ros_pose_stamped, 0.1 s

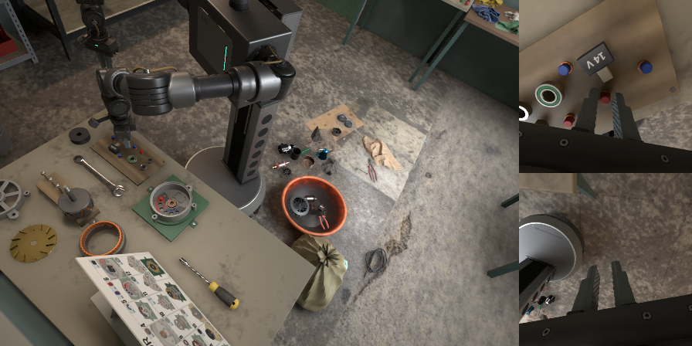R 418 -323 122, 0 0 -100, 60 -80 0, 18. L 486 0 31, 0 -1 -100, -37 -93 0, 20. Base. Camera 646 783 973, -45 -37 -81, -80 58 18
right_pose: {position: {x: 0.4177, y: -0.3227, z: 0.1217}, orientation: {x: 0.949, y: 0.314, z: 0.000, w: 0.000}}
right_gripper: {position: 0.0175}
left_pose: {position: {x: 0.4859, y: -0.0002, z: 0.0312}, orientation: {x: 0.982, y: -0.187, z: 0.001, w: 0.002}}
left_gripper: {position: 0.0196}
base: {forward: 0.0000, left: 0.0000, turn_left: 0.000}

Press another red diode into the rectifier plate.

right_pose: {position: {x: 0.4178, y: -0.3226, z: 0.1217}, orientation: {x: 0.949, y: 0.314, z: 0.000, w: 0.001}}
left_pose: {position: {x: 0.4860, y: 0.0003, z: 0.0309}, orientation: {x: 0.982, y: -0.187, z: 0.001, w: 0.002}}
left_gripper: {position: 0.0000}
